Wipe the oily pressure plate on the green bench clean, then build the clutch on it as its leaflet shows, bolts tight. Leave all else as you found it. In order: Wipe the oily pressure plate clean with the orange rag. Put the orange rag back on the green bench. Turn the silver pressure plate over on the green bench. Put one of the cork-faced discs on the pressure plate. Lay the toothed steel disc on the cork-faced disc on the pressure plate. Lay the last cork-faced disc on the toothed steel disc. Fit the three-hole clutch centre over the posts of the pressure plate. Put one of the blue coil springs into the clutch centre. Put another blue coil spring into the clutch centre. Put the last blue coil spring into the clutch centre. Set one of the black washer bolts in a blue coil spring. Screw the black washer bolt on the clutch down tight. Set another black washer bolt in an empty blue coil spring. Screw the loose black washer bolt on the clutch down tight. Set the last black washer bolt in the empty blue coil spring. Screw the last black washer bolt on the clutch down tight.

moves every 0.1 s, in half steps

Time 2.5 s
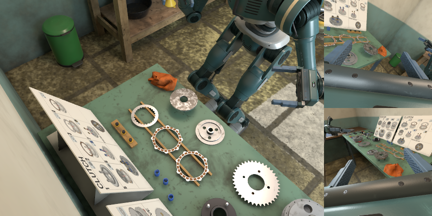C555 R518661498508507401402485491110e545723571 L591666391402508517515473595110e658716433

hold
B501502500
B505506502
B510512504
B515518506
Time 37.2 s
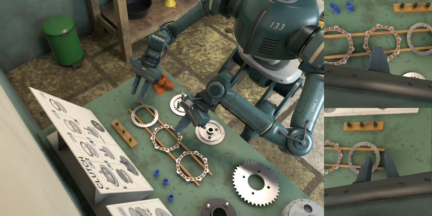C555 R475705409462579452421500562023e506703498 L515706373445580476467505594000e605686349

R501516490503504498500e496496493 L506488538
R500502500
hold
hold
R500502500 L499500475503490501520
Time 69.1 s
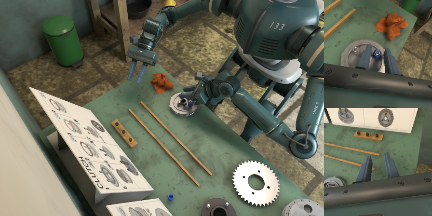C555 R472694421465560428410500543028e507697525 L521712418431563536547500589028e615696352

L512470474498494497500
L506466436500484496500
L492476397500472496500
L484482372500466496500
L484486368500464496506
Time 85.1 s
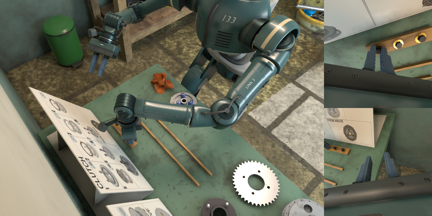C555 R433694430465560428410500544028e469697534 L472720368499600500485500599011e547670365

hold
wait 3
R503502493505494504494 L503488501
R506504487512488509500 L505468501502498499500
R511504479520480514500 L512460509500488500500
R514504473526474517500 L523468519500474500500
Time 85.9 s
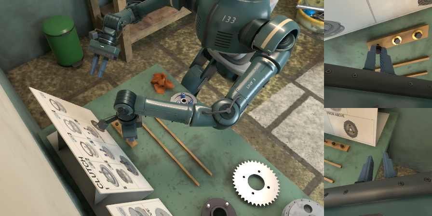C555 R434695428467563430407491536022e466695531 L473715368500600500481500598011e548668363

R518508464535466523500 L536474530500460500500
R522510454542458528500 L549476539502448499500
R527512447549446531500 L562476549502436499500e540496469
R531514442552436532500 L572476557502424499500e542466461
R532518441552428529500 L581476566502414499500e541466464
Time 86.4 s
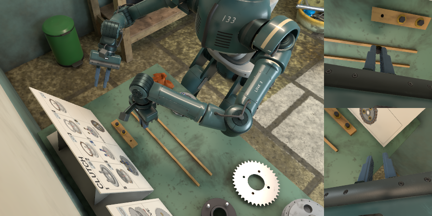C555 R440697417474579444407465493022e457687512 L485709378499600499442500582011e556667356

R531520439553424527500 L585476573503408498500e536484474
R533520438553420522500 L587480572503408498500e530482480
R535520437551416519500 L584482571502410499500e525464480
R533522438545416513500 L577486563502418499500e518472487
R532524441541416506500 L568492555503428498500e512490493
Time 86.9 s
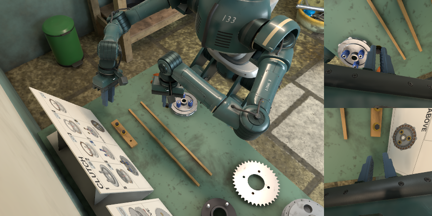C555 R450703399489596475453472416022e456675484 L508703398499600499400499509011e564660351

R528522446535424500500 L554496544503440498500
R523520453528434497500 L542498535502452499500
R520516463523444496500 L526508524500468500500
R515514470520456498500 L515522514500484500500
R509518480513470499500 L506520506502494499500
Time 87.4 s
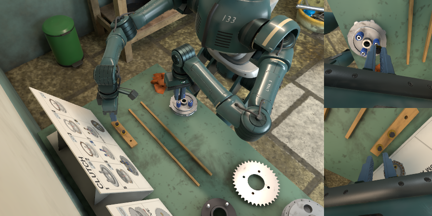C555 R456708388499600497507497400022e464666463 L517704406500600499404500472011e565662350

R504526488506482499500
R501520495
R499510498500498500500
R500500500 L500500500
hold
hold
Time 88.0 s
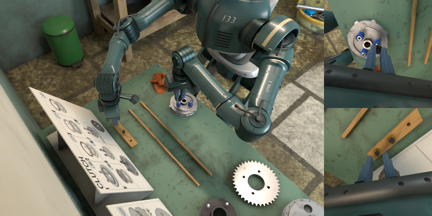C555 R457711386500600500516500401022e467666460 L518705406500600500404500471011e566662350

hold
R503516501500500500496 L501506502
R505532504500498500500 L500512504498500501500
R504536502 L499514503
R501528502500500500482 L498514501
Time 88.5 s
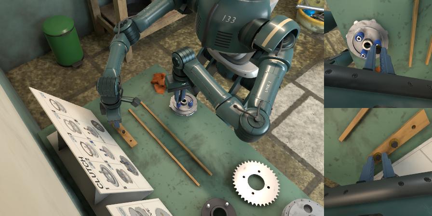C555 R457717387500600500517500401014e467668461 L517707407500600499404499471011e565663351

R500516500500500500500 L500516500
L500516500
hold
hold
L500504500500548500500
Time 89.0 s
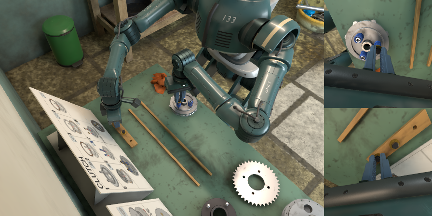C555 R457718387500600500517500401011e467669461 L518709407500600499403500474011e566665351

L500504500500596500500
L502504499497618499500
L502504499497622499500
L502504499497624499500
L501504497497622499500
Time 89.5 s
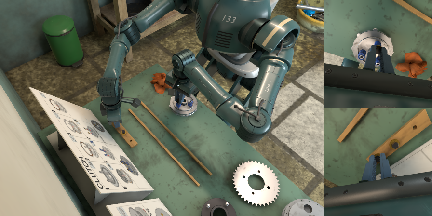C555 R457718387500600500517500401011e467669461 L518710407499600500430500571011e566663350

L501504497497622499500
L501504497497622499500
L501504497497622499500
L501504497497622499500
L501504497497624499500
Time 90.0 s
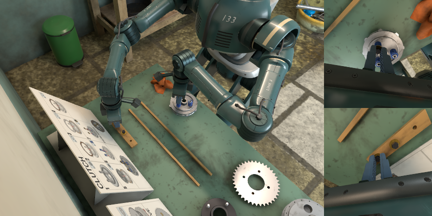C555 R457718387500600500517500401011e467669461 L518710407499600500530500596011e566661350

L501502497497624499500e501486497
L501502497497622499500
L501502497496620500500
L501502497496620500500
L501502497497622499500
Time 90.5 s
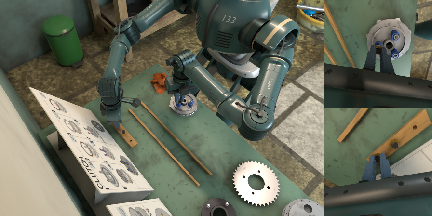C555 R457718387500600500517500401011e467669461 L518710407499600500598501518011e566658349

L499502498497622499500
L499502498497622499500
L499502498497620499500
L499502498497620499500
L499502498497620499500e499486498
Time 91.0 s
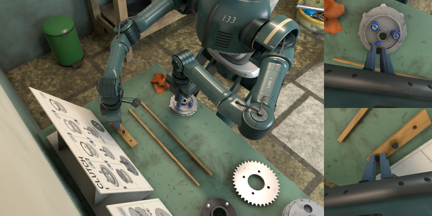C555 R457718387500600500517500401011e467669461 L518710407500600500561500421011e566657349

L499502498497620499500
L499502498497622499500
L500502500498622501500
L500502500498620501500
L500500500497614499500
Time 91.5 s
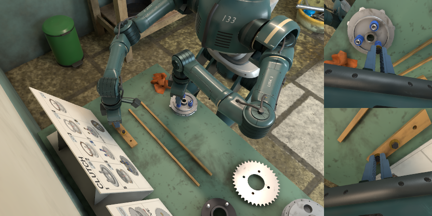C555 R457718387500600500517500401011e467669461 L518710407500600500459500409011e566655349

L500500500497574499500
L500500500498530501500
hold
hold
L500500500500498500510
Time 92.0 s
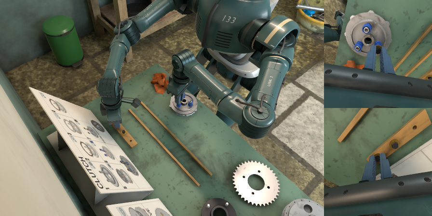C555 R457718387500600500517500401011e467669461 L518710407500600500440500420011e566654349

L500500500500500500508
hold
hold
L497500499500492500500
L497498499500450500500
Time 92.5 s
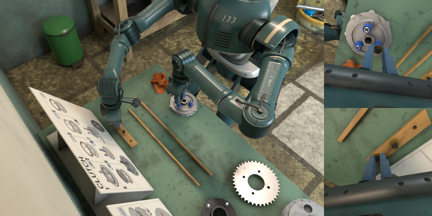C555 R457718387500600500517500401011e467669461 L517709407500600500444500417019e565654349

L499494498501406502500
L500494500503384501500e502494499
L499498498503380501500
L499500498502378499500
L499500498502378499500
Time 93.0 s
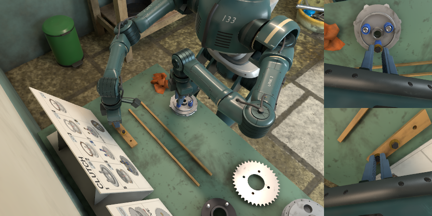C555 R457718387500600500517500401011e467669461 L517708406500600500543500410019e566654349

L500500500503378501500
L500502500501378502500
L502502499501378502500
L499500498503378501500
L499500498503378501500
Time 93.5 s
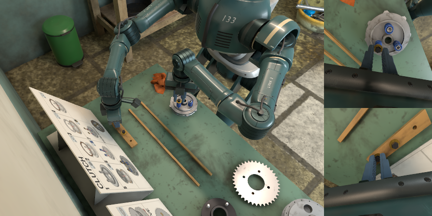C555 R457718387500600500517500401011e467669461 L518709406499600500600501497019e566656349

L499500498502378499500
L500500500502380499500
L500500500501378502500e500500500
L500502500501380502500
L500500500503378501500
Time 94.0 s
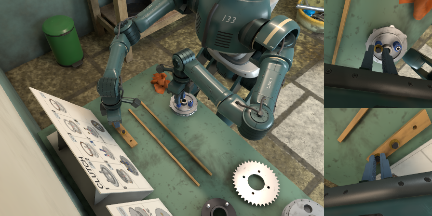C555 R457718387500600500517500401011e467669461 L518709406499600500549501587019e566657349

L500500500503378501500
L500500500502378499500
L500502500502380499500
L500502500503380501500
L500500500501378502500e500502500
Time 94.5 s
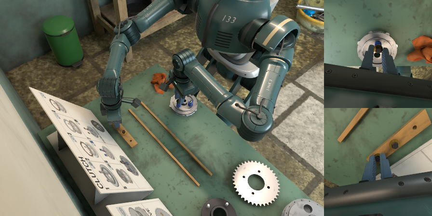C555 R457718387500600500517500401011e467669461 L518709407499600500445500584019e566660350

L498500501500378500500
L498500501502380499500
L498500501503386501500
L499500498501426502500
L500500500500472500500
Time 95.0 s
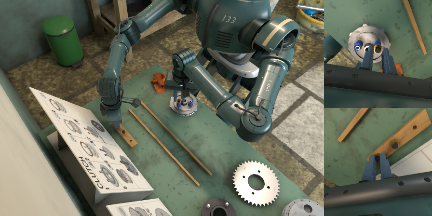C555 R457718387500600500517500401011e467669461 L518709407499600500401499512019e566661350

hold
hold
L499502498500550500481
L499502498499598498500
L499500498497622499500
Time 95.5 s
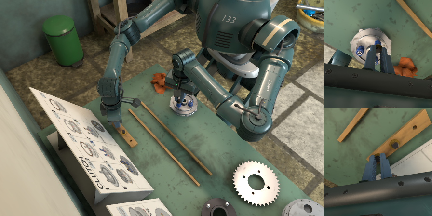C555 R457718387500600500517500401011e467669461 L518709407500600500415500553011e566661350

L500500500497624499500
L500500500498624501500
L499500498499622498500e502488496
L501500497497622499500
L501500497497624499500
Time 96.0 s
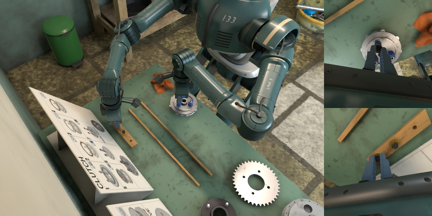C555 R457718387500600500517500401011e467669461 L518709407499600500510501600011e566659350

L499500498497624499500
L499500498499622498500
L499502498499622498500
L499502498497624499500
L499502498497624499500
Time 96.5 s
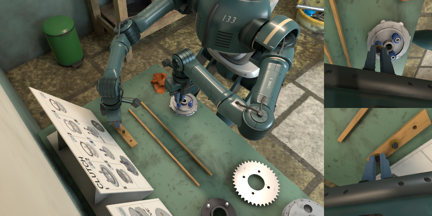C555 R457718387500600500517500401011e467669461 L518709406500600500593501536011e566657349

L499502498497624499500e501486497
L499502498499622498500
L499502498497624499500
L497502499497622499500
L497502499497622499500
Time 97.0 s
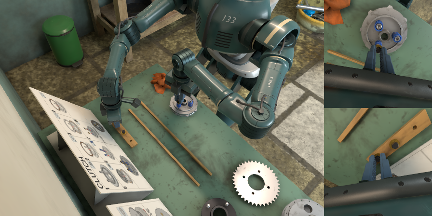C555 R457718387500600500517500401011e467669461 L518709406500600500581500441011e566655349

L498502501499624498500
L500502500497624499500
L500502500497624499500
L500502500499624498500
L500502500499622498500
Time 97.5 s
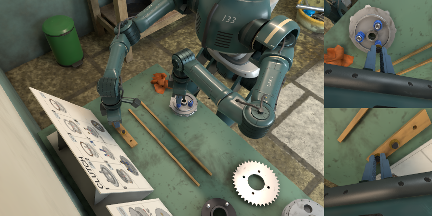C555 R457718387500600500517500401011e467669461 L517709406500600500473500404011e566654349

L500502500499606498510
L500502500500524500508e500494500
L498500501500436500500
L500500500501386502500
L499500498501376502500
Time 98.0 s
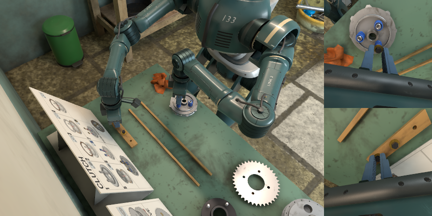C555 R457718387500600500517500401011e467669461 L518709407499600500496499400019e565654349

L499500498503376501500
L497500499503374501500
L499500498503376501500e502498499
L499500498502374499500
L502500499502374499500
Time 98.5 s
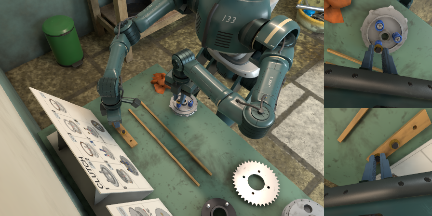C555 R457718387500600500517500401011e467669461 L517709406500600500588500453019e566655349

L500502500503376501500
L500500500501376502500
L500500500501376502500
L500500500503374501500
L500502500503374501500
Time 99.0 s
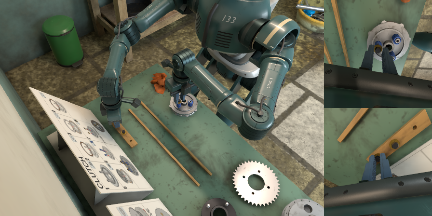C555 R457718387500600500517500401011e467669461 L518709406499600500581501559019e566657349

L500500500502376499500
L500500500502376499500
L500500500503374501500e502500499
L500502500501376502500
L500500500501376502500
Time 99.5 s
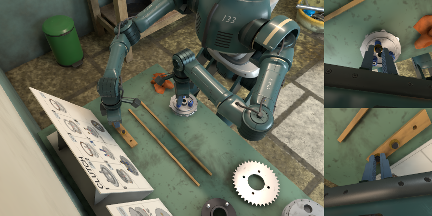C555 R457718387500600500517500401011e467669461 L518709407499600500483500598019e566658349

L500500500503376501500
L500500500503374501500
L497500499502376499500
L498500501502376499500
L498502501502384499500
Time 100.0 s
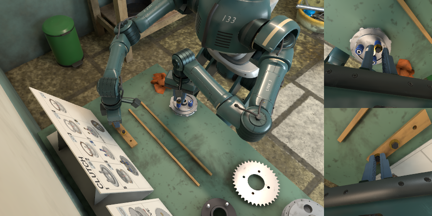C555 R457718387500600500517500401011e467669461 L518709407500600500404500528019e566661350

L500502500501424502500
L499500498500470500500
hold
hold
L500500500500550500481
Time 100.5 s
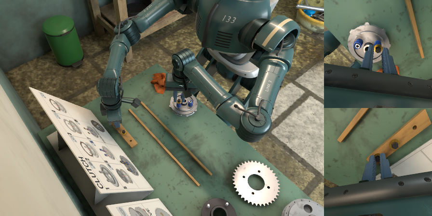C555 R457718387500600500517500401011e467669461 L518709407500600500400500508019e566662350

L500502500498600501500
L500502500497624499500
L500502500497624499500e499484498
L500502500499624498500
L500502500499624498500
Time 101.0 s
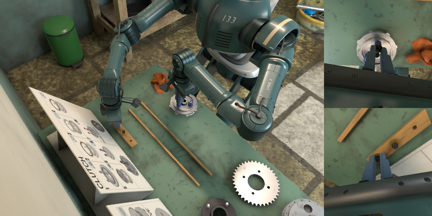C555 R457718387500600500517500401011e467669461 L518709407500600499451500587012e566659350

L499502498499624498500
L499502498500626500500
L499502498498626501500
L499502498497624499500
L500502500497624499500
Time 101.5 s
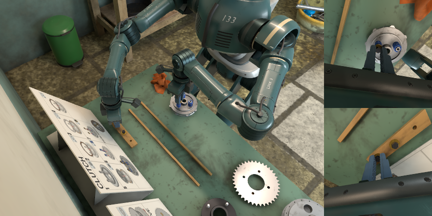C555 R457718387500600500517500401011e467669461 L518709406500600500566500575012e566658349

L500502500497624499500
L500502500499626498500
L500502500499626498500e498490501
Re503510501 L499502498499624498500
L499502498498624501500
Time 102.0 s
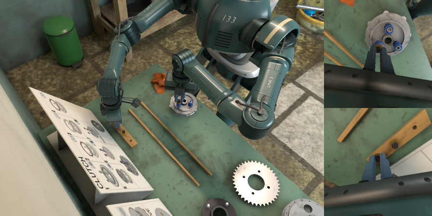C555 R457718387500600500517500401011e467669461 L518709406500600500597500474011e566656349

L500502500497624499500
L500502500497626499500
L500502500499624498500
L500502500499624498500e498488501
L500502500497624499500
